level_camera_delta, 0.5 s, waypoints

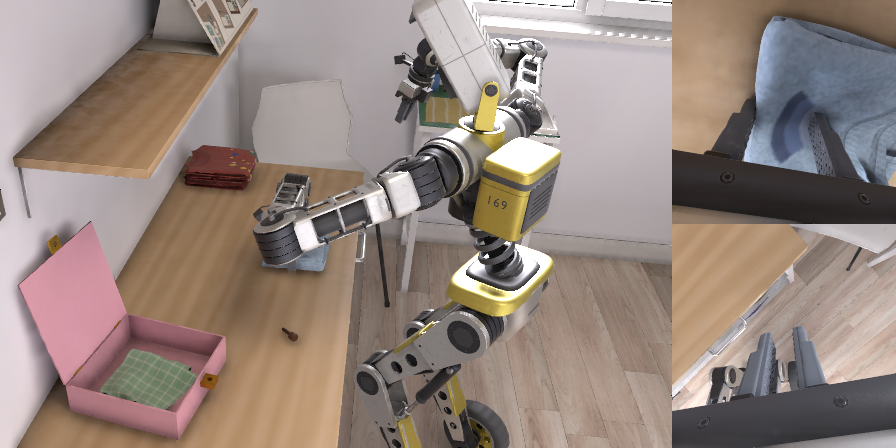R 231 752 1802, -25 95 17, 58 0 81, 18. L -45 984 1418, 0 100 5, 8 -5 100, 50. Base. Camera 1002, 3 53 85, 100 -6 0

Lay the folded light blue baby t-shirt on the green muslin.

R500500500 L499503498499500500494 B500500500
